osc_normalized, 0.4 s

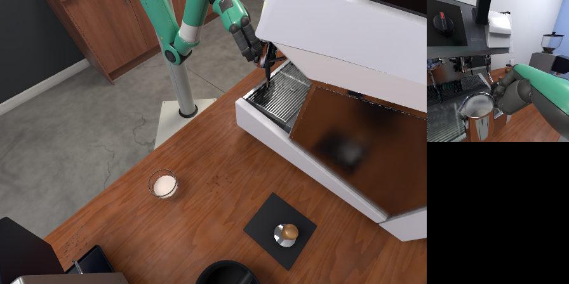R 427 387 264, 24 50 -83, 97 -7 24, 0, tips 19 53 151, 32 62 153, 6 64 152. Camera 960 291 630, -53 -6 -85, 0 100 -7

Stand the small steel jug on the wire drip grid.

[-0.230, 0.436, 0.007, 0.010, 0.003, -0.173, 1.00, 0.000, 0.000, 0.000, 0.000, 0.000, 0.000, 0.000, 0.000, 0.000]
